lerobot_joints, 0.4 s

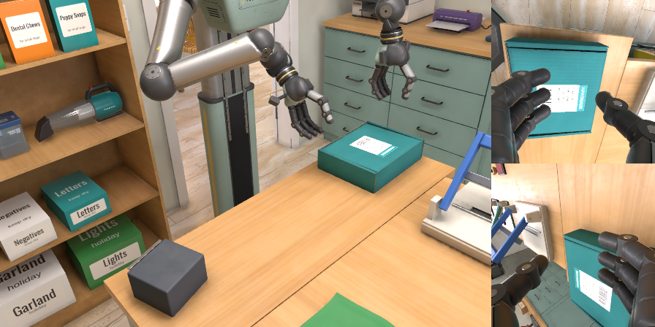R joints 34 45 -50 130 -69 -72 -52, 531 -166 174, 73 3 -68, -68 -4 -73, 54, tips 0 -37 145, 23 35 146, 0 35 147, -23 35 147. L joints 104 20 -112 94 -69 2 -14, 584 90 199, 17 0 -98, 98 4 17, 49, tips 0 34 145, 23 -32 147, 0 -33 147, -23 -32 147. Torso joints 882. Base. Camera 1220 -960 706, -67 52 -52, 64 76 -7
{"right_j1.pos": 34.4, "right_j2.pos": 45.3, "right_j3.pos": -49.5, "right_j4.pos": 129.5, "right_j5.pos": -69.4, "right_j6.pos": -71.8, "right_j7.pos": -51.6, "right_grip.pos": 43, "right_thumb_x.pos": 0.0, "right_thumb_y.pos": -36.6, "right_thumb_z.pos": 145.0, "right_index_x.pos": 23.0, "right_index_y.pos": 35.1, "right_index_z.pos": 146.4, "right_middle_x.pos": 0.0, "right_middle_y.pos": 35.0, "right_middle_z.pos": 146.5, "right_ring_x.pos": -23.0, "right_ring_y.pos": 35.1, "right_ring_z.pos": 146.8, "left_j1.pos": 103.7, "left_j2.pos": 20.3, "left_j3.pos": -112.2, "left_j4.pos": 94.1, "left_j5.pos": -69.1, "left_j6.pos": 1.7, "left_j7.pos": -14.4, "left_grip.pos": 39, "left_thumb_x.pos": 0.0, "left_thumb_y.pos": 33.8, "left_thumb_z.pos": 144.9, "left_index_x.pos": 23.0, "left_index_y.pos": -32.4, "left_index_z.pos": 146.7, "left_middle_x.pos": 0.0, "left_middle_y.pos": -32.6, "left_middle_z.pos": 146.6, "left_ring_x.pos": -23.0, "left_ring_y.pos": -32.3, "left_ring_z.pos": 146.7, "t1.pos": 882.4, "forward.pos": 0.0, "left.pos": 0.0, "turn_left.pos": 0.0}

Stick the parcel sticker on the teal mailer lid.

{"right_j1.pos": 35.2, "right_j2.pos": 51.3, "right_j3.pos": -48.4, "right_j4.pos": 130.5, "right_j5.pos": -64.8, "right_j6.pos": -66.3, "right_j7.pos": -55.1, "right_grip.pos": 52, "right_thumb_x.pos": 0.0, "right_thumb_y.pos": -43.7, "right_thumb_z.pos": 145.0, "right_index_x.pos": 23.0, "right_index_y.pos": 42.0, "right_index_z.pos": 146.4, "right_middle_x.pos": 0.0, "right_middle_y.pos": 41.9, "right_middle_z.pos": 146.5, "right_ring_x.pos": -23.0, "right_ring_y.pos": 42.0, "right_ring_z.pos": 146.8, "left_j1.pos": 105.7, "left_j2.pos": 28.2, "left_j3.pos": -111.5, "left_j4.pos": 103.2, "left_j5.pos": -68.8, "left_j6.pos": 0.5, "left_j7.pos": -14.3, "left_grip.pos": 48, "left_thumb_x.pos": 0.0, "left_thumb_y.pos": 41.1, "left_thumb_z.pos": 144.9, "left_index_x.pos": 23.0, "left_index_y.pos": -39.3, "left_index_z.pos": 146.7, "left_middle_x.pos": 0.0, "left_middle_y.pos": -39.5, "left_middle_z.pos": 146.6, "left_ring_x.pos": -23.0, "left_ring_y.pos": -39.6, "left_ring_z.pos": 146.7, "t1.pos": 882.1, "forward.pos": -0.1, "left.pos": 0.0, "turn_left.pos": 0.0}
